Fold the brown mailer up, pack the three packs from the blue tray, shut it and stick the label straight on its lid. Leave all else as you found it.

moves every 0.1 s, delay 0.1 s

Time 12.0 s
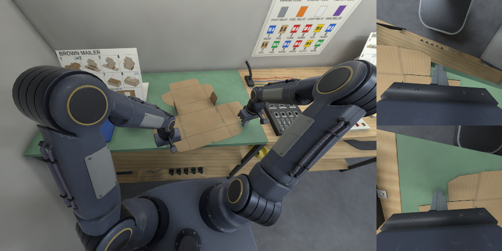C556 R581662359501600500405501468000e585547304 L481662325500600500405500467000e457538288 E491556

R490482496 L507482502
R491475496 L507475502
R487475495 L511474503
R484478495 L515477505
R481481494 L518480506
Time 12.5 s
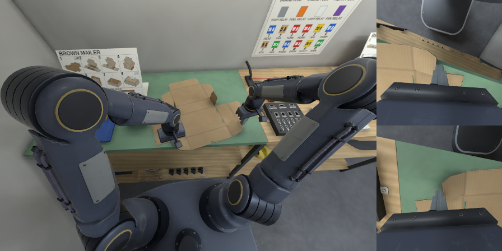C556 R576653357501600501405502468000e583543299 L485654327499600499405499468000e457536284 E491556

R478483493 L521483507
R475487492 L522487508
R474494491 L524493508
R473499491 L525499509
R476502492 L524506508
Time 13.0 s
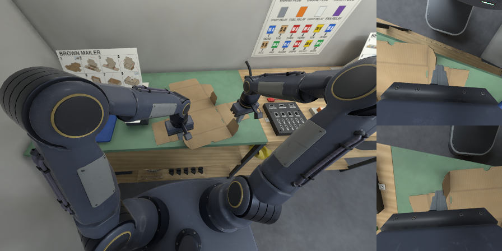C556 R566646354501600500405501468000e580539294 L495645330500600500405500467000e460536283 E491556

R477505492 L523509507
R478510491 L522509506
R480513492 L519512505
R482515493 L516516505
R483517493 L515518505
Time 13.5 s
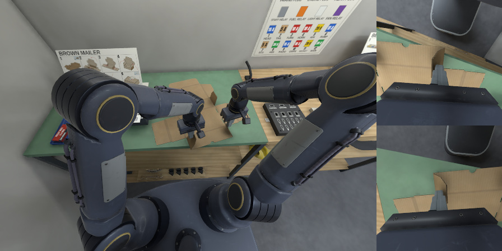C556 R554650350501600500405501468000e577539296 L507650334500600500405500468000e469540288 E491556

R487519495 L512519504
R490520496 L509519502
R495513497 L504513500
hold
hold
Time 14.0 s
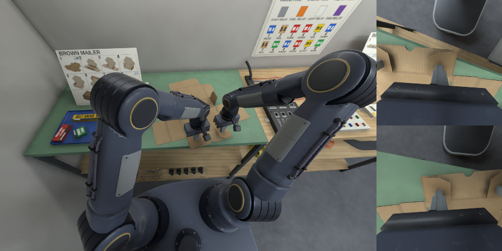C556 R548659348500600500405500468000e574542303 L513659336500600500405500468000e476546293 E491556

L499499499
hold
hold
R499500499
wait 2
R500487499500500500540 L498486499
R501473499500497500540 L496472499
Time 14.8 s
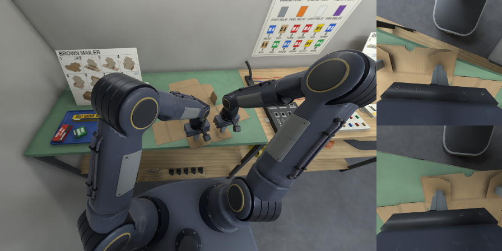C556 R548659348500600500405500468000e574542303 L513659336500600500405500468000e475546293 E491556

R502466498500487500540 L496466501
R504467498500476500540 L498470506500500500540
R508470500500471500540 L502480517500500500540
R513475501500470500540 L505490527500500500540
R521486504500469500536 L506498531500500500540
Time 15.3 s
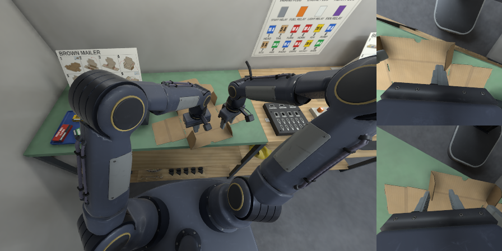C556 R551642348500600500422500437055e577538292 L513645341500600500405500468000e471542289 E491556

R525496505500469500500 L506501532500500500540
R518500503500470500500 L507503532500500500540
R507499501500470499500 L506506531500500500540
R500499499500469499500 L505513527501500500540
R498499499500470500500 L503520522501500499540
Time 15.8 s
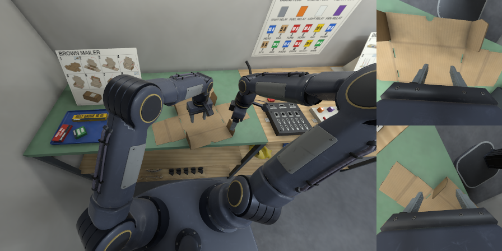C556 R560640350500600500467500406084e580538288 L516647358500600499405500468062e475552300 E491556

R499500498500469500500 L503524517501500499538
R500499499500469500500 L502522512
R499499499500469500500 L501514506
R499499499500472500500
R499499498500482500500
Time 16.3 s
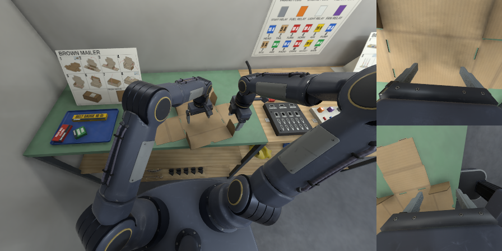C556 R560641350500600500522500402084e582538289 L517657365500600500405500468107e479561307 E491556

hold
hold
hold
R499515499e505506510 L499507499
R499530498e507511518 L499514498
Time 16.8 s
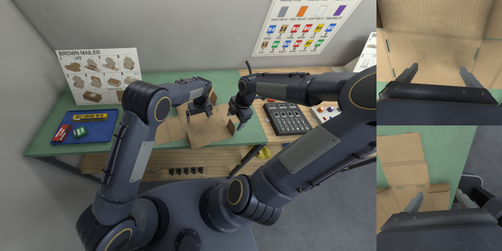C556 R560641350500600500532500405084e582538289 L517657365501600500405501468107e479561307 E491556

R500537498 L499518498
R499533499 L499515498
R497520502 L499511498
R496506507 L499511498
R496492511
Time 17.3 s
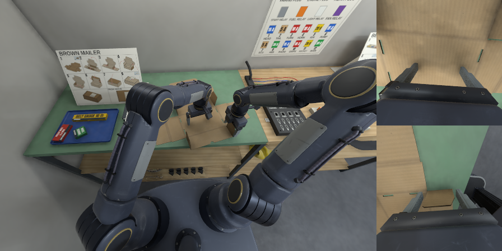C556 R559656351500600499532499405084e585544299 L517661366500600501405500468107e480563309 E491556

R496484512
R495480513
R494481514
R493482516
R492483519
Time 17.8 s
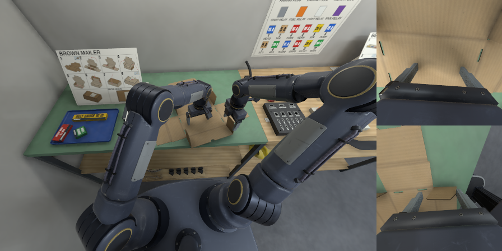C556 R557649356501600498532498405085e584544300 L517661366500600501406500467107e480564309 E491556

R492486520
R491488522
R491491523
R491494523
R491498523
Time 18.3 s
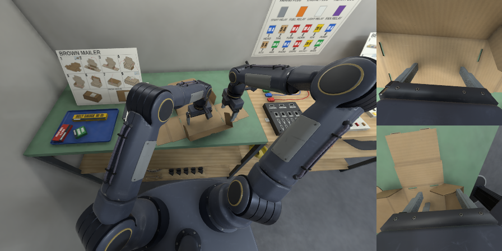C556 R554642366501600498532498405085e582546304 L517661366500600501406500467107e480564309 E491556

R491501523502500501488
R491504522
R492507520
R495510513
R498511505
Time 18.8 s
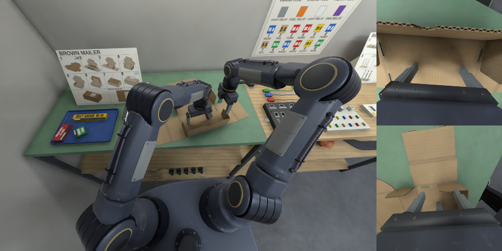C556 R550643377500600498532498405073e580551312 L517661366500600501406500467107e480563309 E491556

R500509500
R500508498501500500500
hold
hold
R500507498 L500491496
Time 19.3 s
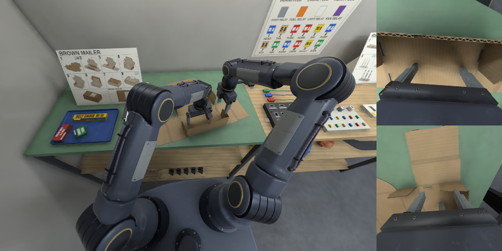C556 R550644378501600499532499405072e579552314 L518661366500600501406500467107e480564309 E491556

L500470496499500500500
R501507498 L502451497
R501506498 L503448495501499499500
L507459482
L511473469500499500500
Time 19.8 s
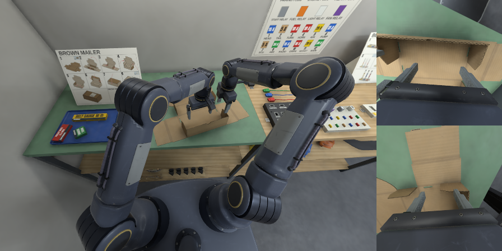C556 R550644378501600499532498405072e579552314 L518643363500600501406501466107e478556303 E491556

L514492462
L513506464500499500500
L507517478
R500505500501500500512 L502518491
R498496510 L500513499
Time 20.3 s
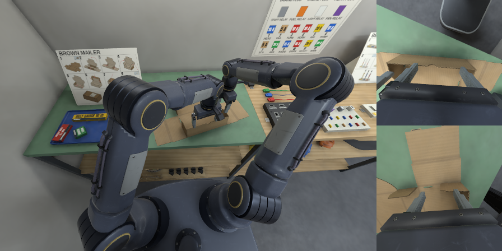C556 R550644378501600499532499405072e579552314 L524643349500600501406500465107e479549294 E491556

R495486522502499501500
R489486535
R485492541501499500500 L499511499
R482499543
R483502541501499500500
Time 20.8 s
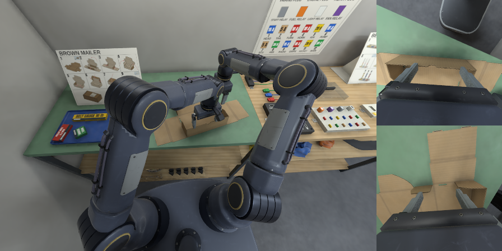C556 R545640394500600499533499406084e574558323 L524643349500600500406500465107e479549295 E491556

R487516530
R492531519500499500500
R497537508
R500533501501499500500
R502521495
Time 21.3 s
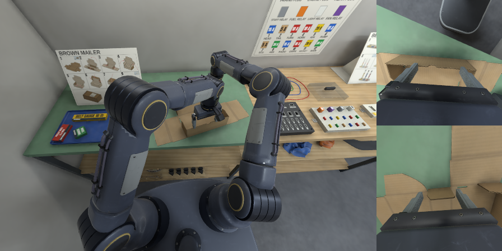C556 R541652405500600499534499406084e566572335 L524643349500600500406500465107e479549294 E491556

R502506492
R503492490
R504485488
R505481486
R506482484
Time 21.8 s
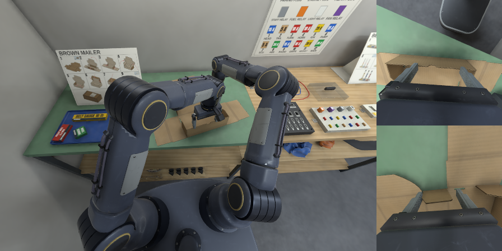C556 R542652401500600501535501406085e569569332 L524643349500600500406500466107e480549294 E491556

R506484483
R506486481 L499511500500498500500
R507489478e511488487
R508491476
R509494475
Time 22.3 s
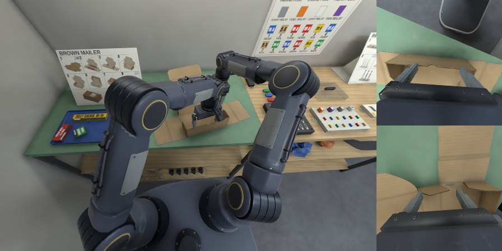C556 R545643394499600502535502406085e573561325 L524643348500600500406500466107e480549295 E491556

R509496475
R509500475
R510503476497500499488
R509506475
R508510477 L499511500
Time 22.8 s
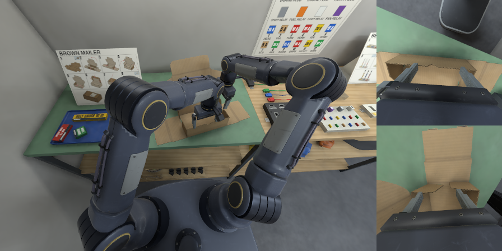C556 R549641383500600502535502406085e578554317 L524643349500600500406500466107e479549295 E491556

R506513484
R503513492498501500490 L497509500500498500460
R501512497 L487497498500498500460
R500508500 L474484495500498500460
R499508500 L460483494500499499460
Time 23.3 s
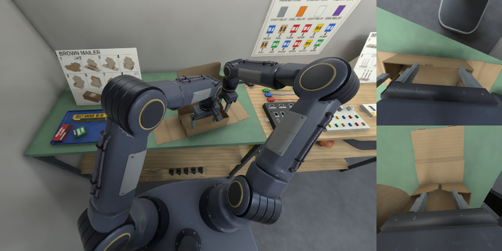C556 R550644378500600502535502406063e580551313 L521642348499600500406499465096e478548295 E491556

L450491492500500499460
L444499492500500500460
L446499492500500500460
L447499492500500500460
L446500492500499500460
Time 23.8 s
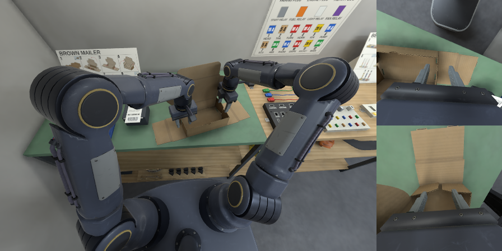C556 R551644379500600502535502406063e580551313 L495638344501600500406501465040e461539288 E491556

L445505493500499501467
L447510494
L449518494
L452526495
L456530496
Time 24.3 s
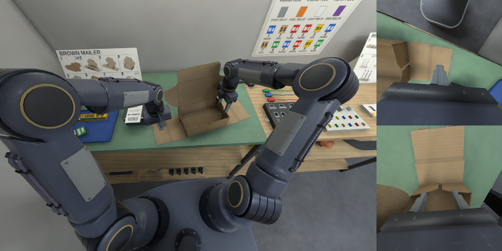C556 R551644379500600502534502406063e580551314 L468644341500600500406500465000e447536284 E491556

L463528497
L475519498
L489508499
L497501500500500500500
L500500500
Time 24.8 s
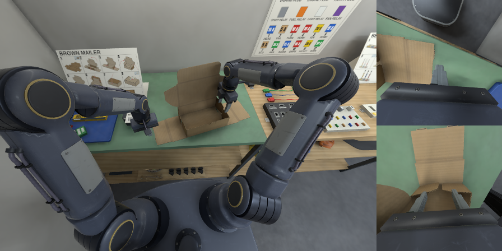C556 R551644379500600502534502406063e580551313 L454654340500600500406500465000e441538287 E491556

hold
hold
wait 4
L501512503500502500500
L502523505500503500500
L501523503
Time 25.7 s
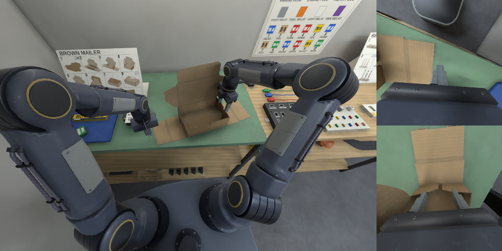C556 R551644379500600502534502406063e580552314 L455655340500600500406500465000e441539289 E491556

L501514501
L505506502
L510502503
L510499503
R499508499498499500500 L506495502
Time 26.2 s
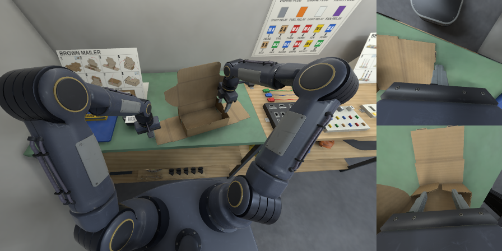C556 R551644379500600502534502406063e580552314 L456662342500600500406500467000e444542294 E491556

L505487502
L506479503
L509476504
L512477504
L515478505
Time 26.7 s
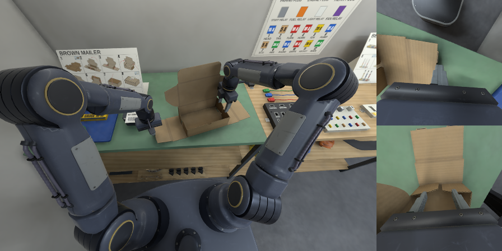C556 R551643379501600502535501406063e580552314 L458655342499600499406499467000e444540290 E491556

L518480506
L520483506
L522486507
L523490508
L524493508
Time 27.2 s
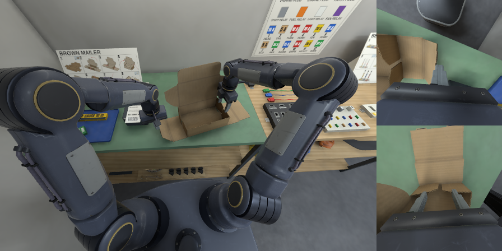C556 R551644379501600502535501406063e580552314 L466645345499600500406499467000e446538287 E491556

L524497508
L522502508
L511513510
L500525512
L494530513
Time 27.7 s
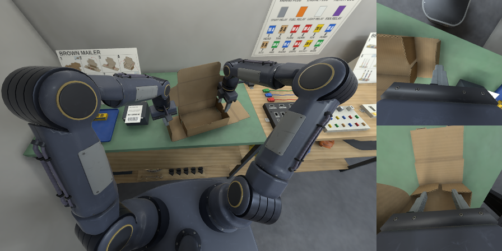C556 R550644379500600501535501406063e580552314 L476645349500600500406500467000e451540291 E491556

L495526512
L496517508
L499505503
L503492501
L507482502
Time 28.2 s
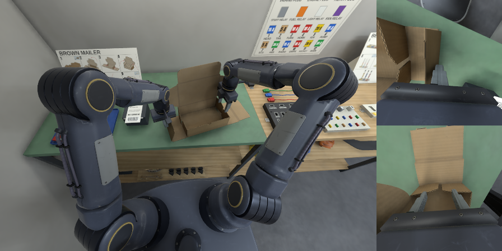C556 R551644379500600501535501406063e580552314 L474655354500600500406500467000e453545299 E491556

L511478503
L515479504
L518481505
L520483506
L521485506
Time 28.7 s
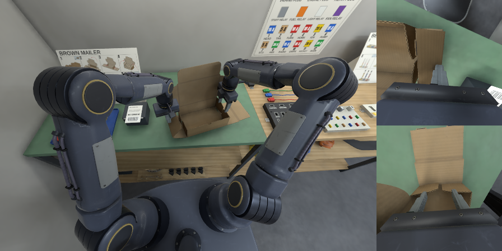C556 R551643379500600501535501406063e580552314 L479646356500600500406500467000e455543296 E491556

L522486507
L523489507
L523491507501500500540
L523494507500500500540
L521497506500500499540
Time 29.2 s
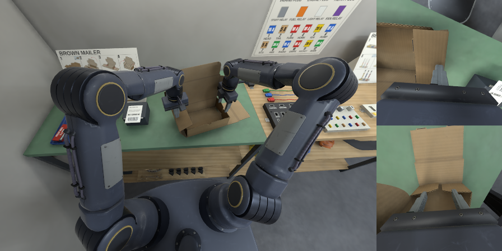C556 R551644379500600501535501406063e580552314 L490640359500600500406500467000e460545297 E491556

L514499504500500499540
L506499501501500500540
L501499499501500500535
hold
hold
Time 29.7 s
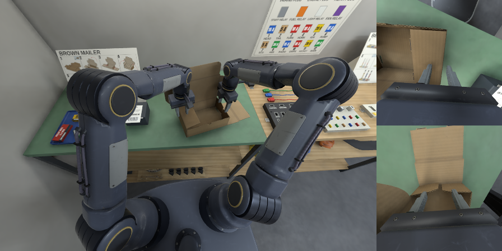C556 R551643379500600501535501406063e580552313 L496639361500600500406500467043e463546298 E491556

hold
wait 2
L504508502509500503500
L508517503518500507500
L508521502522500508500
L505522500522500508500
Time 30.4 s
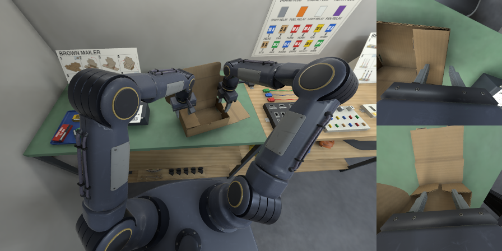C556 R551644379500600501535501406063e580552313 L497643362496599513406500467049e468545295 E491556

L502523499521500508500
L499524498520500507500
L491521495513500506500
L483516493504500505464
L485510495
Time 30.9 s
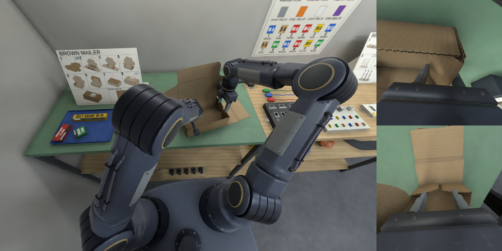C556 R550643379500600501535501406063e579552314 L497654362484588545406500467050e488546284 E491556

hold
L496501499499500501500
L497501499
hold
hold
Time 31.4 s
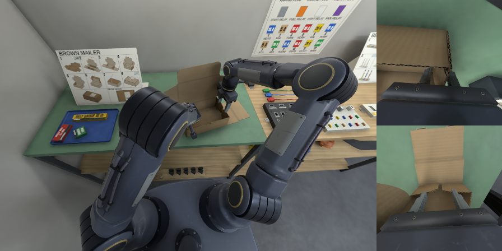C556 R550643379500600501535501406063e579552313 L495657361483587545405498468026e489547284 E491556

hold
hold
L496504499
L496509499
L496510499
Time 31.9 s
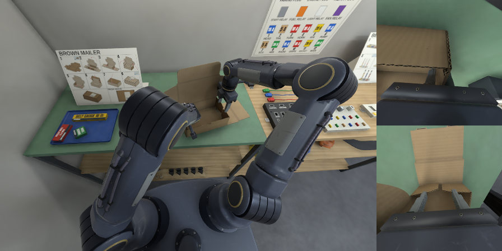C556 R550644379500600501535501406063e580552314 L495657361483588545406498467015e489547285 E491556

L496512499
L495512498499500503500
L494512498499500504500
L494511498500500505500
L493511499500500505500
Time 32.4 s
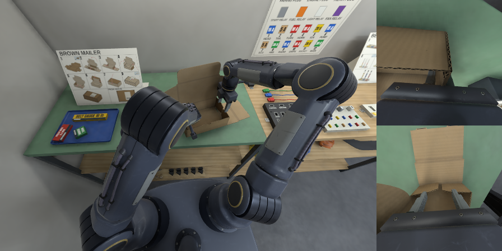C556 R550644379500600501535501406063e579552314 L494658361481588543406496467015e489548286 E491556

L493511499
L493511499501501504515
L494511499502501503500
L496511500502501500500
L498511501503500498500
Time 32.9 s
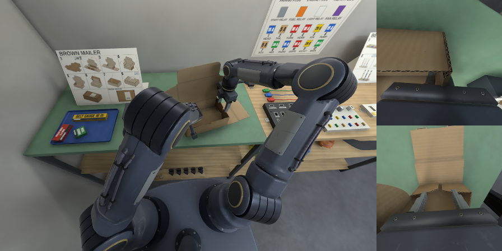C556 R550644379500600501535501406063e579552314 L494658361478588542406492467015e490549286 E491556

L498510501
L498507501504501499500
L499506501504501499500
L498506501503500500500
hold
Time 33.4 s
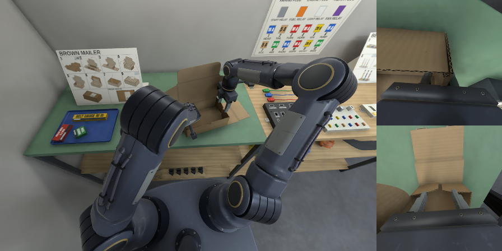C556 R550643379500600501535501406063e580552314 L494658361482588543406497467030e489548286 E491556

hold
L497506501502500501492
L497507501
L497507501502500502500
L496507501501500504500
L495507500501500504500
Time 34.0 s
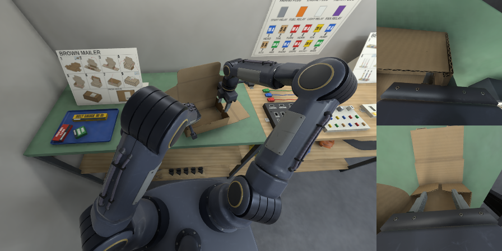C556 R550644379500600501535501406063e580552314 L495658361482588543406497467023e489548286 E491556

L494507500501500505500
L494507500501500505500
L493507499500499505500
L493507499500499506500
L493507499500499506500
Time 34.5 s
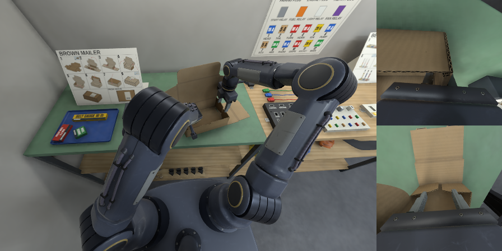C556 R550644379500600501535501406063e579552314 L494658361479588542406493468023e490549286 E491556

L493507499
L493507499500499505500
L492507499500499506500
L492507499500499506500
L492508499
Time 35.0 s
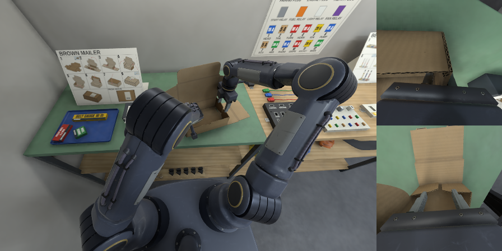C556 R550644379500600501535501406063e579552314 L494658360475588541406488469023e491549286 E491556

L492508499501498505500
L492508499501498505500
L492508499500499505500
L492508499501499505500
hold
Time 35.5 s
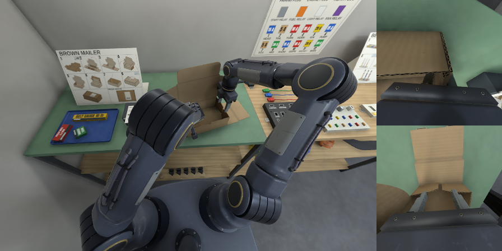C556 R550644379500600501535501406063e579552314 L493658360473587540406485469023e491550286 E491556

hold
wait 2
L493508499501499504500
L492508499500499505500
hold
hold
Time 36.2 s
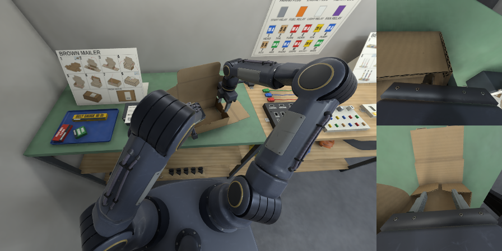C556 R550644379500600501535501406063e579552314 L493658360471587540406483469023e492550286 E491556

L492508499
L492508498500498504500
L492508499500498505500
L492507499
hold
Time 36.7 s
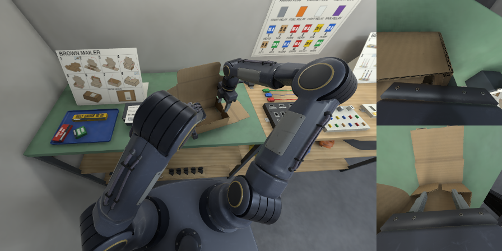C556 R550644379500600501535501406063e579552314 L492658360469587539407481468024e493551286 E491556

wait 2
L495508500502499499507
L498509501504499495500
L501509502505499492500
L502509502505499492500
L501508502504500494500
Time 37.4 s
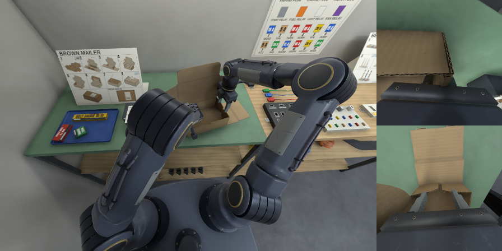C556 R550644379500600501535501406063e579552314 L494659361477588542406491467024e491549286 E491556

L499506501503500497500
L498505501
hold
hold
R503496498499503500500
R508485499499507500460
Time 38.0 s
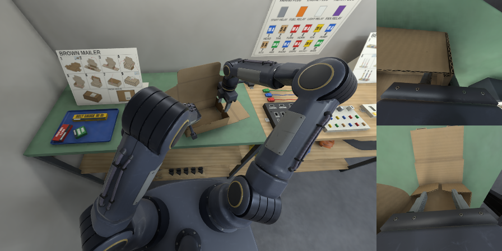C556 R550644379500600501535501406063e580552314 L495658361482588544406497467030e490548286 E491556

R517483502499516500460
R524489504500524500460
R529497506500529500500
R531500506500531500500
R531502506500531500460
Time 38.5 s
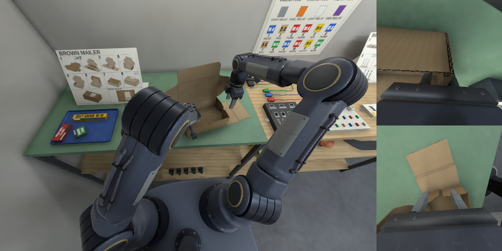C556 R560638380500600500503500400049e581550311 L494658361482588544406497467030e490548285 E491556

R530502506500530500465
R530504507500530499500
R529507507500529499500
R527512507500530500500
R526515507500530500500
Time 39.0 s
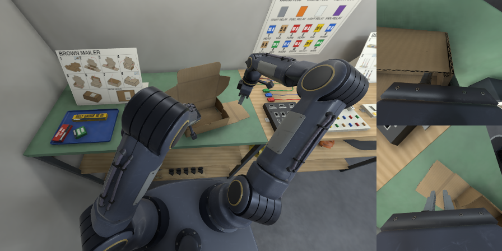C556 R577641384500600500450500413011e582552312 L494658361482588544406497467030e489548285 E491556

R524518507500530500500
R523519508501530499500
R522520507501530499500
R521521506500528500500
R512524504500517500500
